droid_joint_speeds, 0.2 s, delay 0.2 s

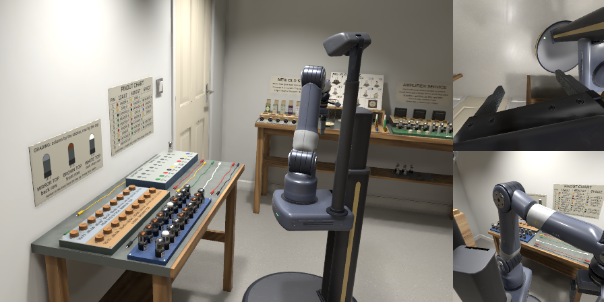R joints 116 17 81 0 81 -116, -119 -365 241, 0 0 -100, 0 100 0, 110. Torso joints 434. Base. Camera 574 1720 767, -10 -95 -29, -100 9 3

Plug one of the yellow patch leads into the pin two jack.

[0.00, 0.00, 0.00, 0.00, 0.00, 0.00, 0.00, 0.000, 0.204, 0.121, -0.38]
